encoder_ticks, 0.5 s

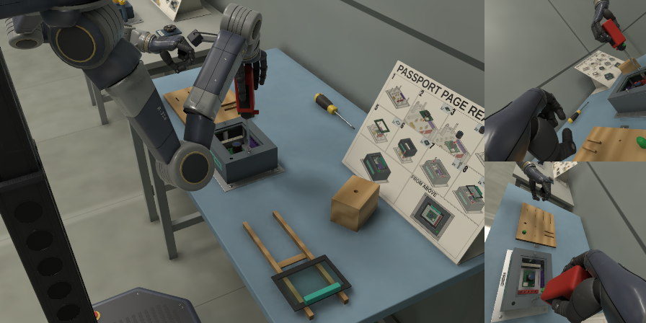R joints 32 30 -47 111 46 -96 -24, 424 -74 252, 0 -1 -100, 50 87 -1, 36, tips 16 20 124, 21 71 126, 4 71 126, -12 66 122, -28 65 109. L joints 107 49 -109 78 -38 57 71, 422 312 151, 47 -47 -74, -53 52 -67, 7, tips 18 -31 106, 18 -63 108, 6 -43 74, -10 -41 66, -21 -39 60. Torso joints 754. Base. Camera -27 -1079 845, 32 74 -59, 90 -43 -6
2409,2389,1519,3312,2567,953,1779,36,16,20,124,21,71,126,4,71,126,-12,66,122,-28,65,109,3262,2606,810,2930,1611,2700,2850,7,18,-31,106,18,-63,108,6,-43,74,-10,-41,66,-21,-39,60,754,0,0,2048

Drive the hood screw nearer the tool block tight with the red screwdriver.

2413,2375,1513,3300,2558,962,1765,21,16,59,109,20,47,118,5,57,121,-12,61,120,-28,65,109,3262,2606,810,2930,1611,2701,2850,7,18,-32,106,18,-63,108,6,-44,74,-10,-41,65,-21,-39,60,754,0,0,2048
